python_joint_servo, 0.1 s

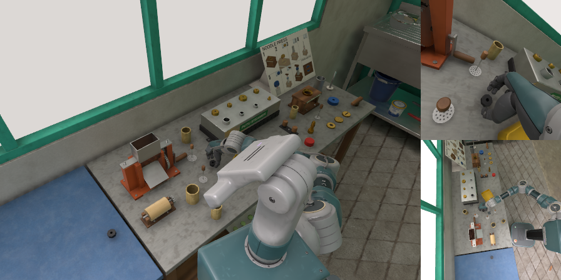R joints 52 50 -63 89 46 -54 47, 630 -224 29, 0 11 -99, 100 -6 -1, 42, tips 15 18 125, 24 75 125, 6 75 126, -10 40 65, -22 39 57. Torso joints 673. Base. Camera -123 232 1005, 62 -36 -69, -47 -88 3
arm.servo_j([0.906, 0.874, -1.106, 1.549, 0.794, -0.939, 0.820])
arm.gripper.move(0.042)
arm.move_thumb(0.015, 0.018, 0.125)
arm.move_index(0.024, 0.075, 0.125)
arm.move_middle(0.006, 0.075, 0.126)
arm.move_ring(-0.010, 0.040, 0.065)
arm.move_little(-0.022, 0.039, 0.057)
torso.move(0.673)
base.move(0.000, 0.000, 0.000)

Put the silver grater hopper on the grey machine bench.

arm.servo_j([0.967, 0.898, -1.117, 1.591, 0.839, -0.992, 0.822])
arm.move_thumb(0.015, 0.019, 0.125)
arm.move_middle(0.006, 0.076, 0.125)
arm.move_ring(-0.010, 0.040, 0.066)
arm.move_little(-0.021, 0.039, 0.058)
